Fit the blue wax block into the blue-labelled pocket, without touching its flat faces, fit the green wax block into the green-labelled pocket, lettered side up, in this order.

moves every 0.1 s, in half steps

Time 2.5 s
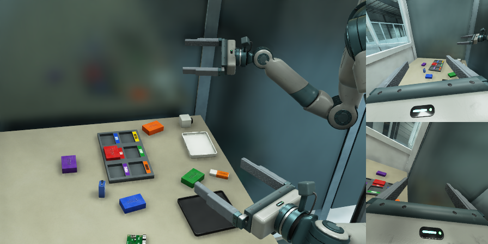C533 R516670620401510507503467594128e657700596 L534659447436507576577497564128e645679440

R502498502 L502498502
L491502511500502496500
L471506527499506488496
L447516545492514475500
L430524560481520464497
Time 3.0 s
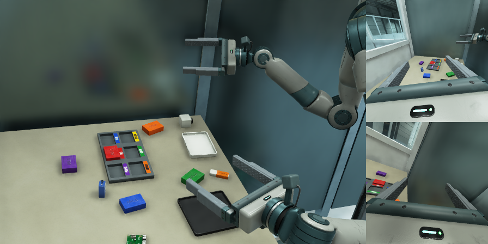C533 R516669620401510507503467594128e656700596 L528661452441514579579491560121e642677437

R502500500 L423532567470524457500
L423538569460528456496e389418395
L423542571454530457500
L423544571449530461496
L423548573445528463500
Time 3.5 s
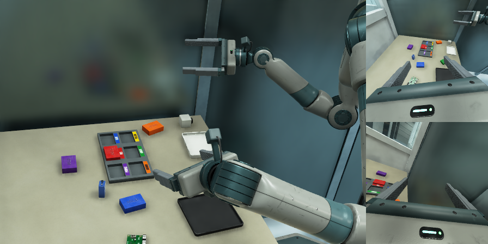C533 R516670620401510507503467594128e657700596 L511670467469553579587482547113e617660416

L425554573443526466496
L433550566446522475500
L449544555454516482500
L460536544459512488500
L466532541463510488496
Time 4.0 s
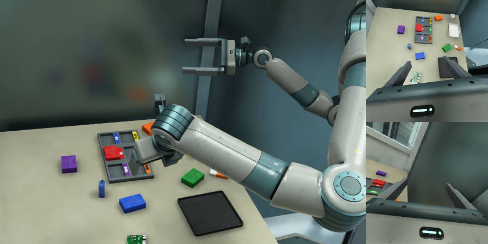C533 R516670620401510507503467594128e657700596 L498680480490582557590483540105e584636408

L470530537467508491500
L473530532469506493500e415476530
L475530530471504493500e427522545
L477528532473504493500e432554562
L474530536471504493497e428570578
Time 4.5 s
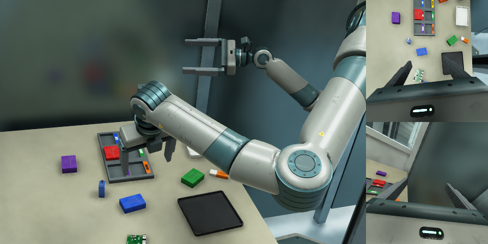C533 R516670620401510507503467594128e657700596 L493687486498592539591486540105e566632415

L472540544461504492500e416580602
L465552553451502489496
L462564561441502486500
R502498502 L460574562435500484500
L466588557435498484500
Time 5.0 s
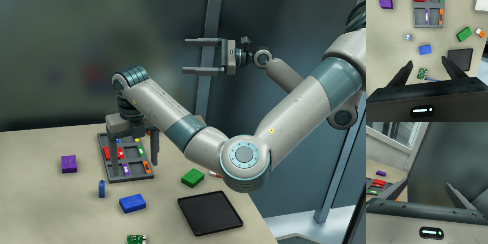C533 R516670620401510507503467594128e657700596 L485699497507600504591492542098e546646441

L475596550437496484500
L487598533449496487500
L498594520465496493497
L504582504480498496500
L508568497490498499500
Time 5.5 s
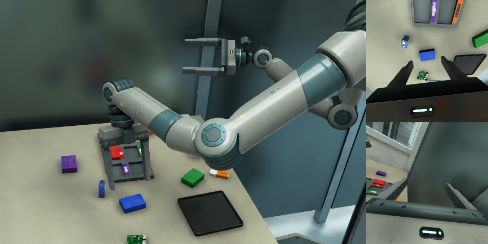C533 R516670620401510507503467594128e657700596 L481721504516594470589499546095e536654468

L506542497
L506522499
hold
hold
hold
L502496500
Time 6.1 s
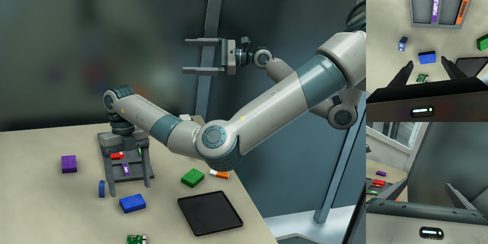C533 R516670620401510507503467594128e657700596 L482725503516594469589500546095e536656470

hold
hold
L504494500
hold
L506494501
L504496502
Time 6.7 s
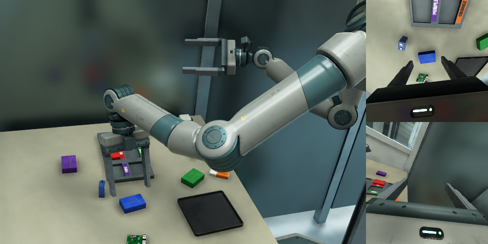C533 R516670620401510507503467594128e657700596 L482725503516594469589500546095e536656469

hold
hold
L504510498500502502495
L507524495
L511536491
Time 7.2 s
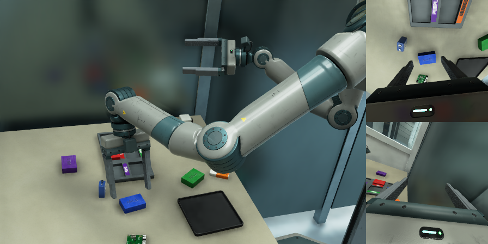C533 R516670620401510507503467594128e657700596 L483727503516594469589500546095e537656469

L509538491e506506497
L509530493e504506498
L507522495
L504510496500500500495
hold
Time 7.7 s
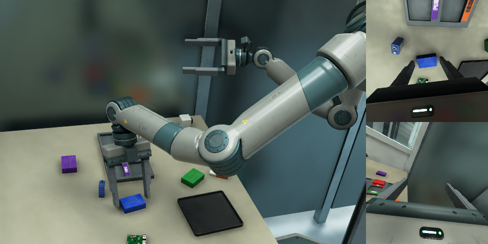C533 R516670620401510507503467594128e657700596 L484733501516594469589500545085e538658468

L502498500500500500495
hold
L504496502502500502495
hold
L504496500500500500495
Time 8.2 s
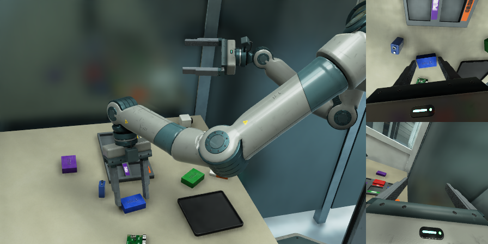C533 R516670620401510507503467594128e657700596 L484733501515594470589500545070e539658468

L502498500
L500498500500500500495
hold
L502496500500500500495
hold
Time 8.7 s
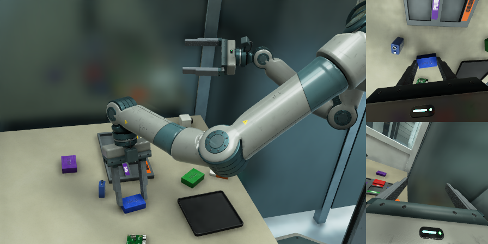C533 R516670620401510507503467594128e657700596 L484733501515594470589500545064e539658468

hold
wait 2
L502482502
L502464502
L499436510500506502500
L494418522500516502500
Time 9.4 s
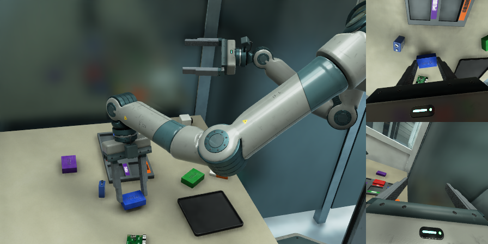C533 R516670620401510507503467594128e657700596 L483728502515594470589500545064e538657467

L484420547498534502500
L475436572496550502500
L467460589496562504500e464478557
L465478595496566504500e468480559
L465490597497568506500e472484558
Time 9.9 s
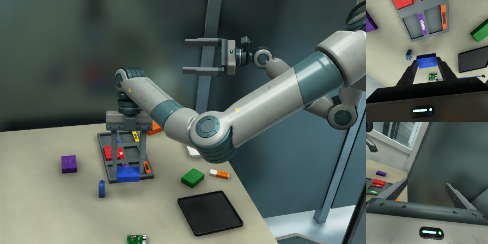C533 R516670620401510507503467594128e657700596 L478716516501593465599503511064e532652474

L465496597497568506500
L467496597497568506500
L464496599498568504500
L466496601498568504500
L464496601497568506500
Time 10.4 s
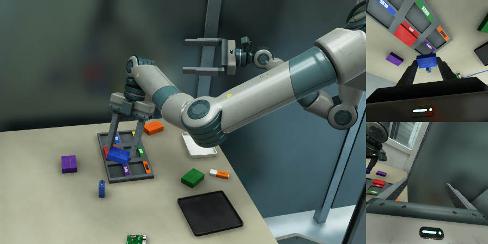C533 R516670620401510507503467594128e657700596 L470716537481592467592505461064e528650487

L466496601497566506500
L466496601497566506500e484480547
L468496603498568504500
L466496603499568506500
L468500601500566504500
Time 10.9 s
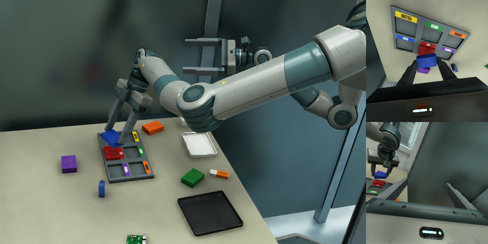C533 R516670620401510507503467594128e657700595 L463716559464591479561506421064e525646497

L471504598500562504500
L476516588498552504500
L479530576500540504500
L487542551500524504500
L496542526
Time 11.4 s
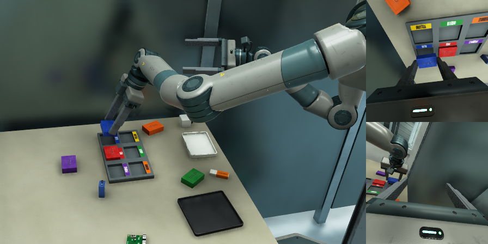C533 R516670620401510507503467594128e657700595 L458720576457590492530506405064e525646507

L501528508
L502512500
hold
hold
hold
L502502498500500498500
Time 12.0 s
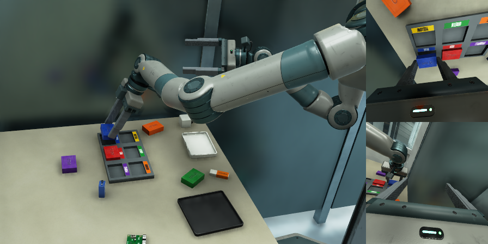C533 R516670620401510507503467594128e657700595 L457725578456590494528507404064e526648508

L500508498
L500512498
L502514500
L504512500
L506510501
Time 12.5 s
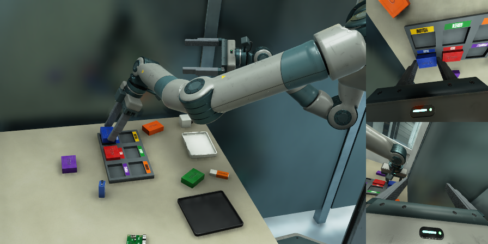C533 R516670620401510507503467594128e657700596 L457728578457590494528507404064e527649509

L506506499
L508502497500500498500
L506504499497500492500
L504510498496500484500
L500514502494498481500
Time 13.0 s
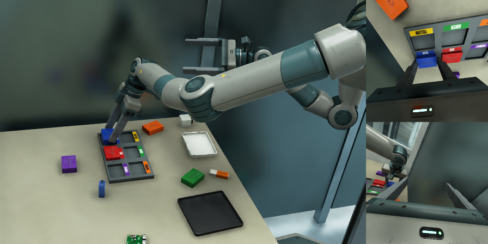C533 R516669620401510507503467594128e657700596 L457729577462592492528503404064e527649511

L498514502496498484500
L500512502497500490500
L500510500
hold
hold
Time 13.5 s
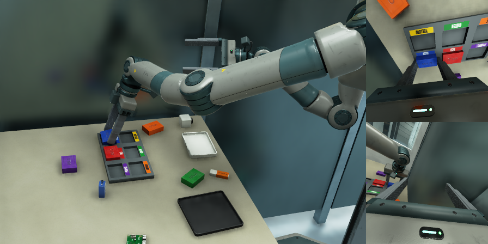C533 R516670620401510507503467594128e657700595 L457731578468594490528500404064e527647517

hold
L504502500
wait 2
L502498498
L500496498
L498496498
L496496498500500502500
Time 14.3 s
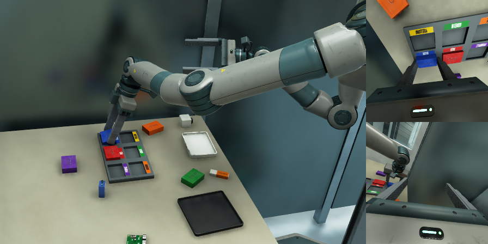C533 R516670620401510507503467594128e657700596 L456731577468594490528499404064e527647517

L498498498497500508500e498496502
L500500500496500516500
L504502500494500522500
L506502501494500524500
L506504501494500520500
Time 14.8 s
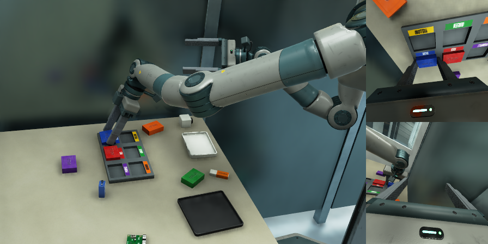C533 R516670620401510507503467594128e657700595 L456732577458590488528500404064e527648515

L504504500495500516500
hold
hold
hold
L502500500500500500511
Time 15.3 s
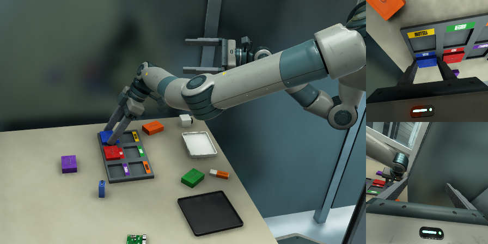C533 R516670620401510507503467594128e657700596 L456732577452586486528500404064e528650515

L502498500
hold
L502496498
hold
hold
hold
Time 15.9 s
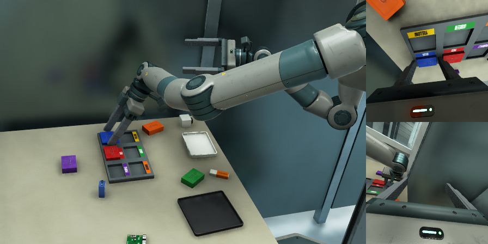C533 R516670620401510507503467594128e657700595 L456732577452586486528500404075e528650515

R513488495502500504500 L506480501
R525476492503500510500 L512462501500502500500
R544458484504500516500 L524436496500504500500
R560442480506500523500 L544424486498508498503
R575428473509500529500 L571428469498520496500e484480410
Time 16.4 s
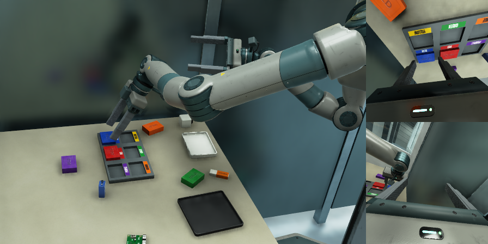C533 R521664618400502507506465593128e663700594 L459723577452587487526500403075e526648509

R583420470511500533500 L597444449499532494506e491484379
R581422470509500533500 L617468435499542492500e504488358
R573430473509500529500 L623486427499548492504e514492357
R558442477506500525500 L626498426497550492500e521490361
R546456484506500519500 L628502424497552490503e527486366
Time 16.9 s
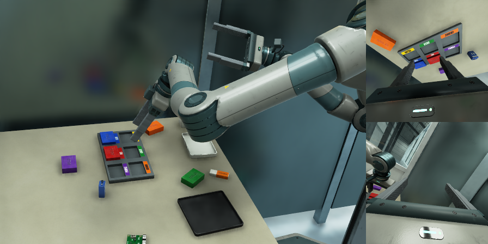C533 R537649611402480506514460591128e678700594 L482716563453588500497498400085e526645480

R529472491503500512500 L628502424497552490500e530478372
L630502424497552490504e536474375
L630502424499550490500e539470381
L630502424499550490500e543466386
L626504426499548490500
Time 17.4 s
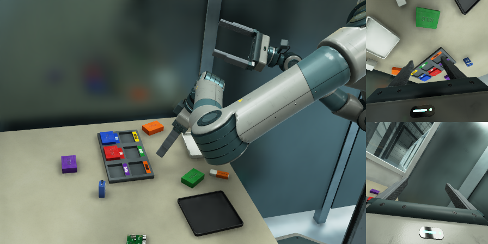C533 R540645610403475506516460590128e681699594 L508716547461591515460498408092e533640453

L619508431497544492500
L604518442499534494500
L583528454498522496503
L551538471498512496500
L523538488
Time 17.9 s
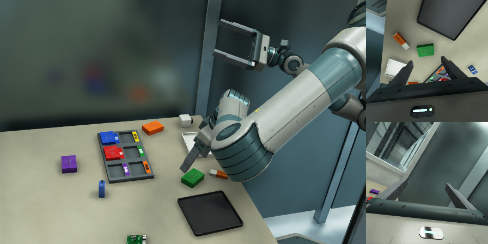C533 R540645610403475506516460590128e681699594 L528721534469593522440499420095e542636438

L504526498
L502514502
L502502500
hold
hold
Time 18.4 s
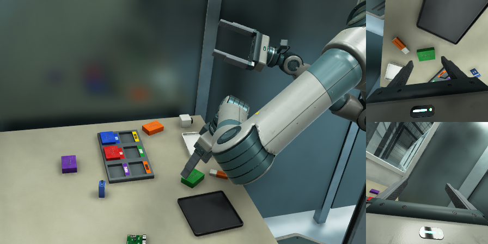C533 R540645610403475506516460590128e681699594 L529724534470593522439499420095e543638438

hold
hold
R504498502 L502498502
R506496503 L502500502
hold
hold
R504498502 L502498502
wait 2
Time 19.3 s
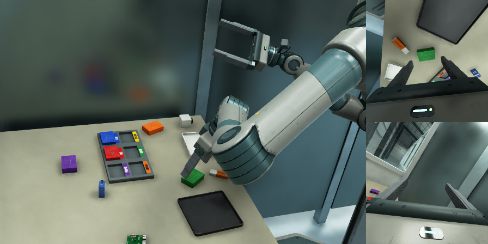C533 R541645610403475506516460590128e681699594 L528725534470593522439499420095e543638438

L498510504502500500495
L495524506e497506508
L491536507502500500495
L491536509
L491530509500500500495
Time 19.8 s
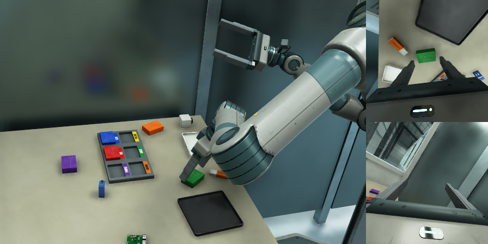C533 R541645610403475506516460590128e681699594 L527730535471593523439500420085e543640440

L495520508
L500510504500500500495
hold
L502500500
L502498500500500502495
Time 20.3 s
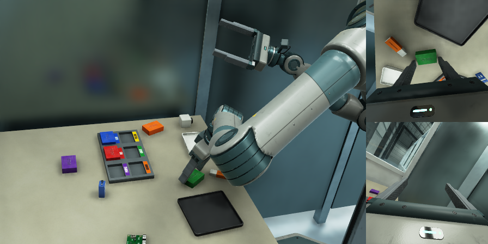C533 R541645610403475506516460590128e681699594 L526733536471593523439501420075e543641441

hold
L502498502500500500495
hold
L502498502500498500495
L502498500
